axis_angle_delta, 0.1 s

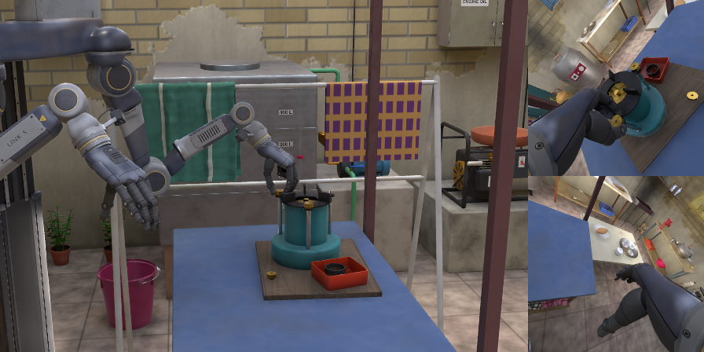R 463 -204 331, 0 0 -100, 100 0 0, 96, tips 15 -12 123, 21 106 124, 4 106 125, -13 107 122, -28 104 102. L 422 493 200, 0 0 -100, -97 -23 0, 16, tips 19 -30 124, 23 -60 125, 6 -63 125, -9 -41 58, -21 -40 52. Base. Camera 1268 -1162 735, -46 85 -26, 88 48 -1

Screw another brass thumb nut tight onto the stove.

right position: 0.0 0.0 0.0; rotation: 0.16 -0.99 0.04 0.1
left position: 0.0 -0.1 0.0; rotation: 0.00 0.00 -1.00 18.5; gripper: 0.0; thumb: -0.6 -1.8 -0.6; index: -0.2 0.9 -0.3; middle: 0.0 1.0 -0.4; ring: -0.1 -0.1 -0.1; little: 0.0 -0.1 -0.1
base: 0.0 0.0 0.0
